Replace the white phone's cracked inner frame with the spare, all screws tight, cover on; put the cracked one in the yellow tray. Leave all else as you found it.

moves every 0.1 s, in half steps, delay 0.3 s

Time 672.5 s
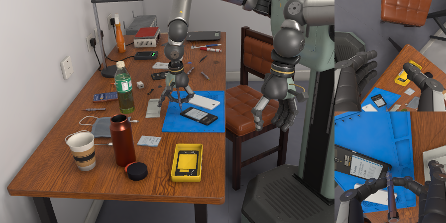C530 R499673575502600508404500528005t500487629i523581644m500510631r477581644e515564632 L563636465484598493411483459053t500536645i523466646m500466646r477466646e641552442

hold
hold
hold
hold
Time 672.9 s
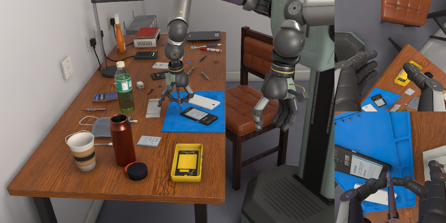C530 R499673575502600508404500528005t500487629i523581644m500510631r477581644e515564632 L563636465484598493411483459053t500536645i523466646m500466646r477466646e641552442

hold
hold
hold
hold
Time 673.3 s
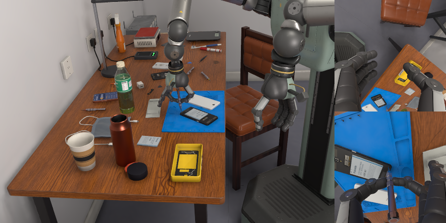C530 R499673575502600508404500528005t500487629i523581644m500510631r477581644e515564632 L563636465484598493411483459053t500536645i523466646m500466646r477466646e641552442

hold
hold
hold
hold
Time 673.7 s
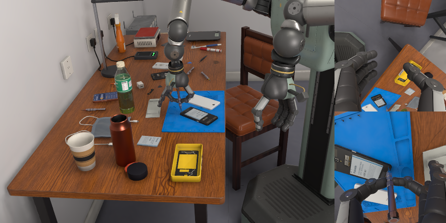C530 R499673575502600508404500528005t500487629i523581644m500510631r477581644e515564632 L563636465484598493411483459053t500536645i523466646m500466646r477466646e641552442

hold
hold
hold
hold
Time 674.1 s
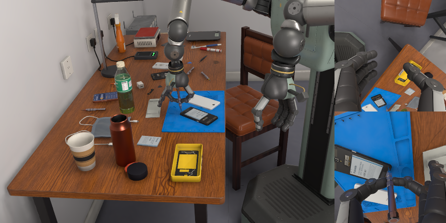C530 R499673575502600508404500528005t500487629i523581644m500510631r477581644e515564632 L563636465484598493411483459053t500536645i523466646m500466646r477466646e641552442

hold
hold
hold
hold
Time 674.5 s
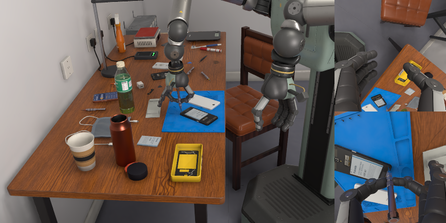C530 R499673575502600508404500528005t500487629i523581644m500510631r477581644e515564632 L563636465484598493411483459053t500536645i523466646m500466646r477466646e641552442

hold
hold
hold
hold
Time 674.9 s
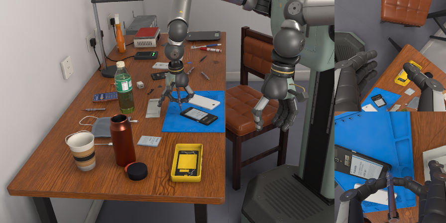C530 R499673575502600508404500528005t500487629i523581644m500510631r477581644e515564632 L563636465484598493411483459053t500536645i523466646m500466646r477466646e641552442

hold
hold
hold
hold
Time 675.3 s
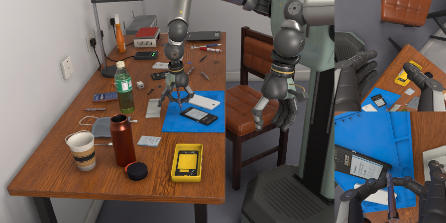C530 R499673575502600508404500528005t500487629i523581644m500510631r477581644e515564632 L563636465484598493411483459053t500536645i523466646m500466646r477466646e641552442

hold
hold
hold
hold
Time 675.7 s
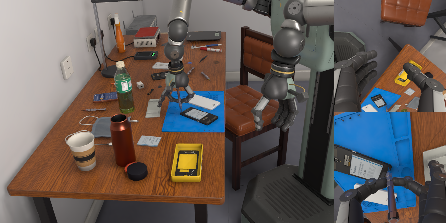C530 R499673575502600508404500528005t500487629i523581644m500510631r477581644e515564632 L563636465484598493411483459053t500536645i523466646m500466646r477466646e641552442

hold
hold
hold
hold
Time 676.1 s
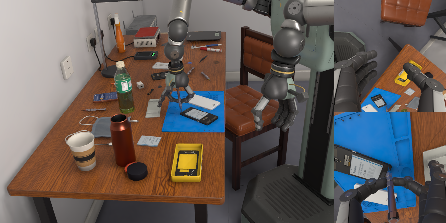C530 R499673575502600508404500528005t500487629i523581644m500510631r477581644e515564632 L563636465484598493411483459053t500536645i523466646m500466646r477466646e641552442

hold
hold
hold
hold
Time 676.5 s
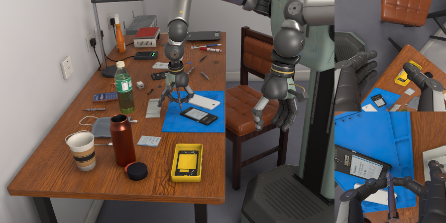C530 R499673575502600508404500528005t500487629i523581644m500510631r477581644e515564632 L563636465484598493411483459053t500536645i523466646m500466646r477466646e641552442

hold
hold
hold
hold
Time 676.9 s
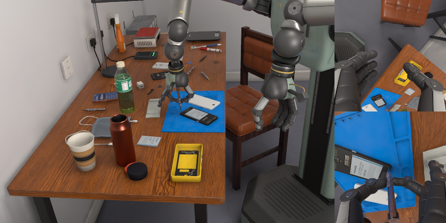C530 R499673575502600508404500528005t500487629i523581644m500510631r477581644e515564632 L563636465484598493411483459053t500536645i523466646m500466646r477466646e641552442

hold
hold
hold
hold
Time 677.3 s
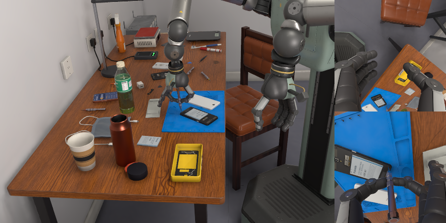C530 R499673575502600508404500528005t500487629i523581644m500510631r477581644e515564632 L563636465484598493411483459053t500536645i523466646m500466646r477466646e641552442

hold
hold
hold
hold
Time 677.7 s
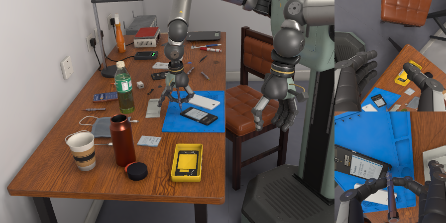C530 R499673575502600508404500528005t500487629i523581644m500510631r477581644e515564632 L563636465484598493411483459053t500536645i523466646m500466646r477466646e641552442

hold
hold
hold
hold
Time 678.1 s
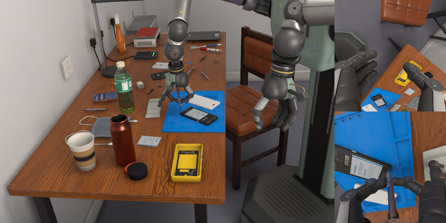C530 R499673575502600508404500528005t500487629i523581644m500510631r477581644e515564632 L563636465484598493411483459053t500536645i523466646m500466646r477466646e641552442

R503498499502498501500
R505498499
hold
R502498501
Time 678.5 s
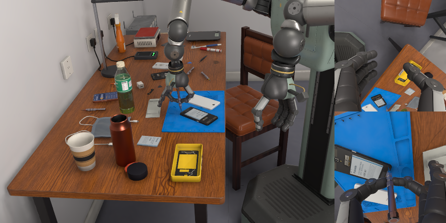C530 R499673575502600508404500527005t500487629i523581644m500510631r477581644e515564632 L563636465484598493411483459053t500536645i523466646m500466646r477466646e641552442

hold
hold
hold
hold
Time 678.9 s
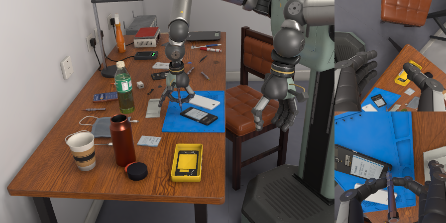C530 R500673575502600509404499527005t500487629i523581644m500510631r477581644e515564631 L563636465484598493411483459053t500536645i523466646m500466646r477466646e641552442

hold
hold
hold
hold
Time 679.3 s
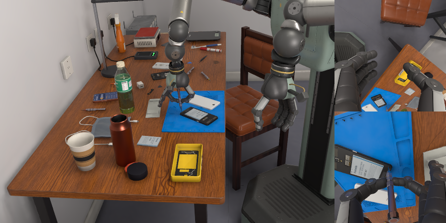C530 R499673575502600509404499527005t500487629i523581644m500510631r477581644e515564631 L563636465484598493411483459053t500536645i523466646m500466646r477466646e641552442

hold
hold
hold
hold
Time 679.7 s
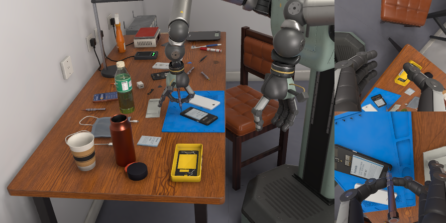C530 R499673575502600509404499527005t500487629i523581644m500510631r477581644e515564631 L563636465484598493411483459053t500536645i523466646m500466646r477466646e641552442

hold
hold
hold
hold
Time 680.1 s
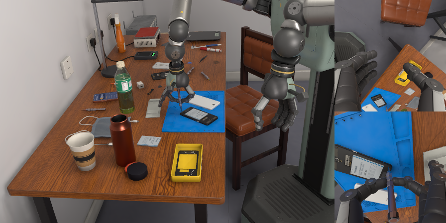C530 R499673575502600509404499527005t500487629i523581644m500510631r477581644e515564631 L563636465484598493411483459053t500536645i523466646m500466646r477466646e641552442

hold
hold
hold
hold
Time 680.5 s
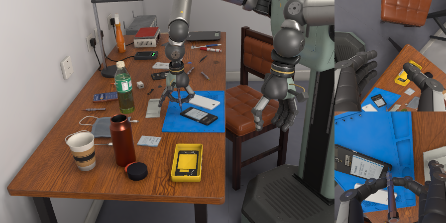C530 R499673575502600509404499527005t500487629i523581644m500510631r477581644e515564631 L563636465484598493411483459053t500536645i523466646m500466646r477466646e641552442

hold
hold
hold
hold
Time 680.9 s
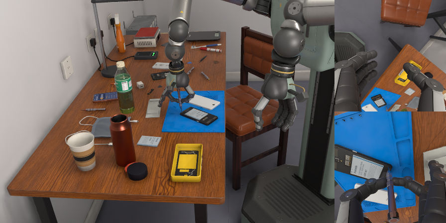C530 R499673575502600509404499527005t500487629i523581644m500510631r477581644e515564631 L563636465484598493411483459053t500536645i523466646m500466646r477466646e641552442

hold
hold
hold
hold
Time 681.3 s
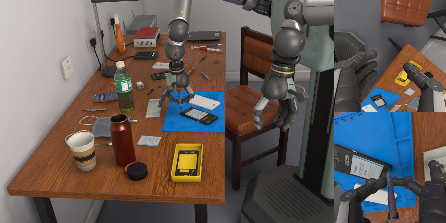C530 R499673575502600509404499527005t500487629i523581644m500510631r477581644e515564631 L563636465484598493411483459053t500536645i523466646m500466646r477466646e641552442

hold
hold
R502500501
hold
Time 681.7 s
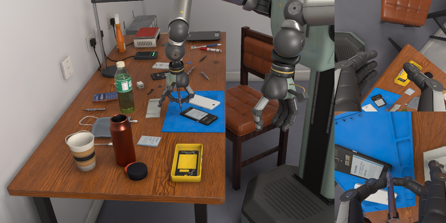C530 R499673575502600509404499527005t500487629i523581644m500510631r477581644e515564631 L563636465484598493411483459053t500536645i523466646m500466646r477466646e641552442

R501500503
R501500503
hold
hold
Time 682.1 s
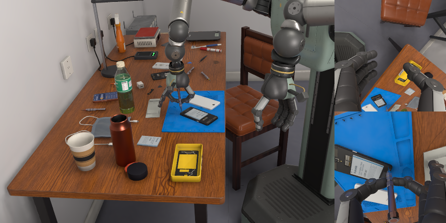C530 R499673575502600509404499527005t500487629i523581644m500510631r477581644e515564631 L563636465484598493411483459053t500536645i523466646m500466646r477466646e641552442

R502498501
hold
hold
hold
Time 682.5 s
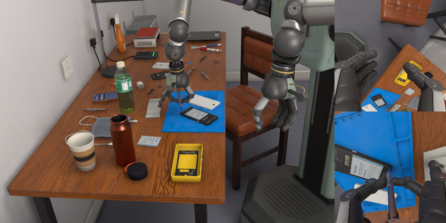C530 R499673575502600509404500527005t500487629i523581644m500510631r477581644e515564631 L563636465484598493411483459053t500536645i523466646m500466646r477466646e641552442

hold
hold
hold
hold
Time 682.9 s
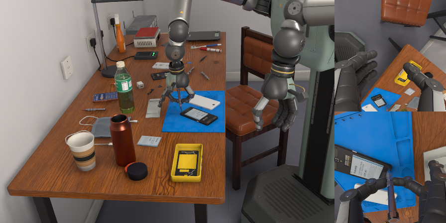C530 R499673575502600509404499527005t500487629i523581644m500510631r477581644e515564631 L563636465484598493411483459053t500536645i523466646m500466646r477466646e641552442

hold
hold
hold
hold
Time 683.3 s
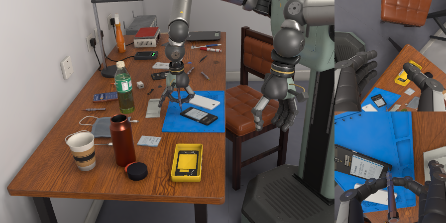C530 R499673575502600509404499527005t500487629i523581644m500510631r477581644e515564631 L563636465484598493411483459053t500536645i523466646m500466646r477466646e641552442

hold
hold
hold
hold
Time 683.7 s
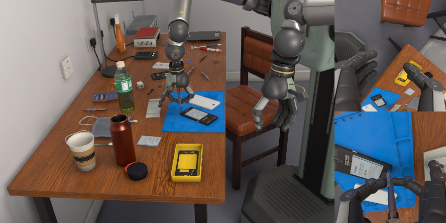C530 R499673575502600509404499527005t500487629i523581644m500510631r477581644e515564631 L563636465484598493411483459053t500536645i523466646m500466646r477466646e641552442

hold
hold
hold
hold
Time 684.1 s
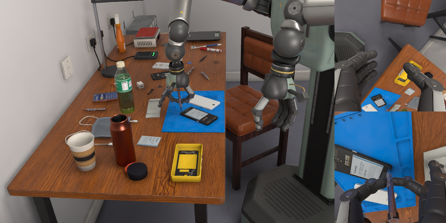C530 R499673575502600509404499527005t500487629i523581644m500510631r477581644e515564631 L563636465484598493411483459053t500536645i523466646m500466646r477466646e641552442

hold
hold
hold
hold
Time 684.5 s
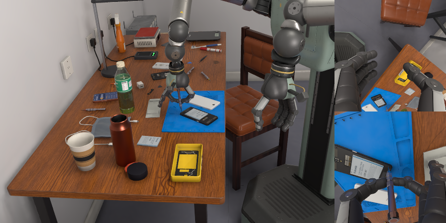C530 R499673575502600509404499527005t500487629i523581644m500510631r477581644e515564631 L563636465484598493411483459053t500536645i523466646m500466646r477466646e641552442

hold
hold
hold
hold
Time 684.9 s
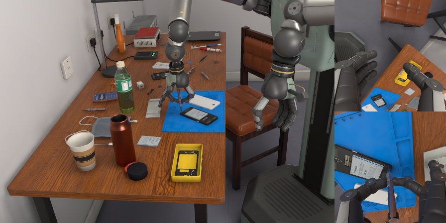C530 R499673575502600509404499527005t500487629i523581644m500510631r477581644e515564631 L563636465484598493411483459053t500536645i523466646m500466646r477466646e641552442

hold
hold
hold
R500498500
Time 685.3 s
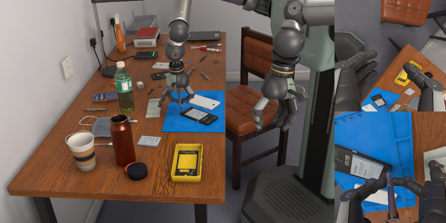C530 R499673575502600509404499527005t500487629i523581644m500510631r477581644e515564631 L563636465484598493411483459053t500536645i523466646m500466646r477466646e641552442

hold
hold
hold
R501500503
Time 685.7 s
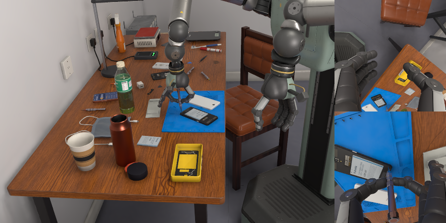C530 R499673575502600509404499527005t500487629i523581644m500510631r477581644e515564631 L563636465484598493411483459053t500536645i523466646m500466646r477466646e641552442

hold
hold
hold
R503498499
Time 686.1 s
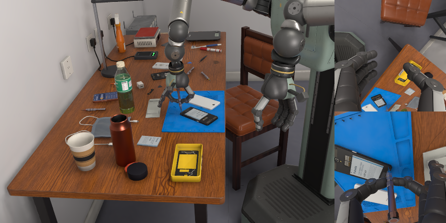C530 R499673575502600509404499527005t500487629i523581644m500510631r477581644e515564631 L563636465484598493411483459053t500536645i523466646m500466646r477466646e641552442

R504496500500502500500
R507496500
R507498497
R504500498
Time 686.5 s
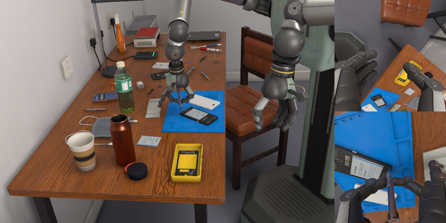C530 R500673575502600509404500527005t500487629i523581644m500510631r477581644e515564631 L563636465484598493411483459053t500536645i523466646m500466646r477466646e641552442

R501502503
hold
R500500504
R497500505
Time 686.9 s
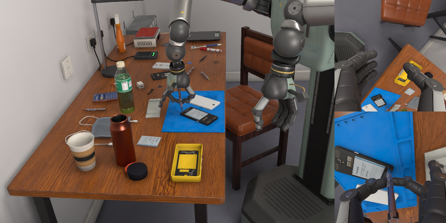C530 R500673574502600509404500528005t500487629i523581644m500510631r477581644e515564630 L563636465484598493411483459053t500536645i523466646m500466646r477466646e641552442

hold
hold
hold
hold
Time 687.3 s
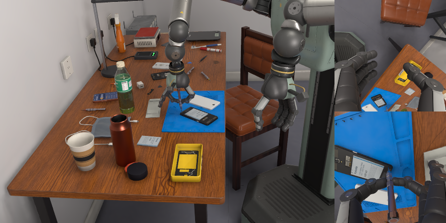C530 R499673575502600509404500528005t500487629i523581644m500510631r477581644e515564631 L563636465484598493411483459053t500536645i523466646m500466646r477466646e641552442

R501498503
hold
hold
R501498503
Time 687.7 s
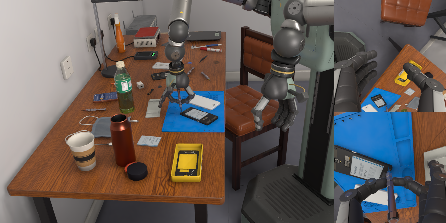C530 R499673575502600509404500528005t500487629i523581644m500510631r477581644e515564631 L563636465484598493411483459053t500536645i523466646m500466646r477466646e641552442

hold
R500496504
hold
hold
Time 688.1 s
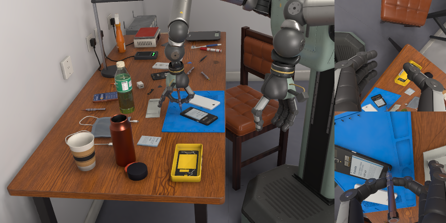C530 R499673575502600509404500528005t500487629i523581644m500510631r477581644e515564631 L563636465484598493411483459053t500536645i523466646m500466646r477466646e641552442

R501500503
hold
hold
hold
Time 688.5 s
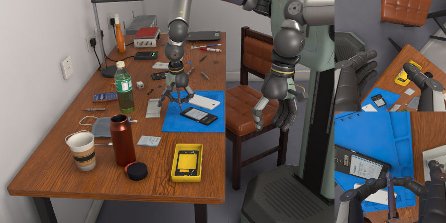C530 R499673576502600509404500528005t500487629i523581644m500510631r477581644e515564631 L563636465484598493411483459053t500536645i523466646m500466646r477466646e641552442

R502498501
R499496502
R498496503
hold
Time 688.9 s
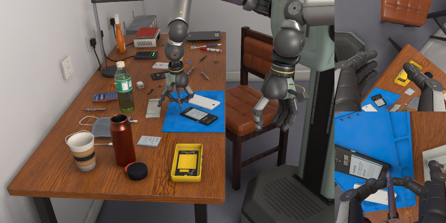C530 R499673576502600509404500528005t500487629i523581644m500510631r477581644e515564632 L563636465484598493411483459053t500536645i523466646m500466646r477466646e641552442

R501500503
R502500501
R504500500
R505500499
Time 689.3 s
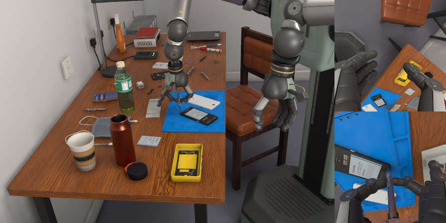C530 R499673576502600509404500528005t500487629i523581644m500510631r477581644e515564632 L563636465484598493411483459053t500536645i523466646m500466646r477466646e641552442

R505500499
R505500496
R505500496
R505498499
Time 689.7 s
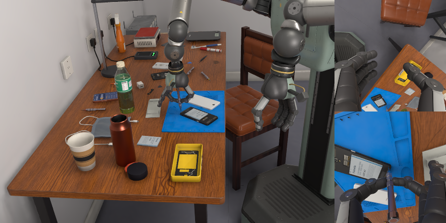C530 R499673575502600509404500528005t500487629i523581644m500510631r477581644e515564631 L563636465484598493411483459053t500536645i523466646m500466646r477466646e641552442

R504498500
hold
hold
R502498501
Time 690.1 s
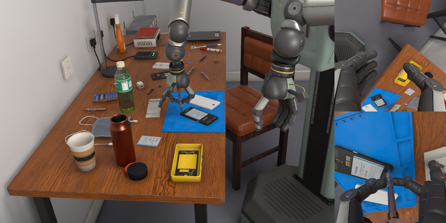C530 R500673575502600509404500528005t500487629i523581644m500510631r477581644e515564631 L563636465484598493411483459053t500536645i523466646m500466646r477466646e641552442

hold
hold
hold
hold
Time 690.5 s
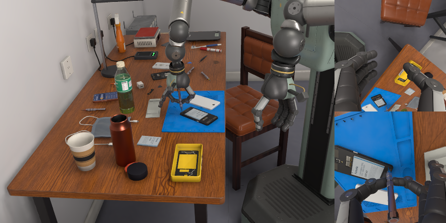C530 R500673575502600509404500528005t500487629i523581644m500510631r477581644e515564631 L563636465484598493411483459053t500536645i523466646m500466646r477466646e641552442

hold
hold
hold
hold
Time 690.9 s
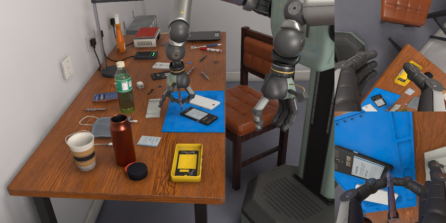C530 R500673575502600509404500528005t500487629i523581644m500510631r477581644e515564631 L563636465484598493411483459053t500536645i523466646m500466646r477466646e641552442

R499498502
R498498503
hold
R501500503
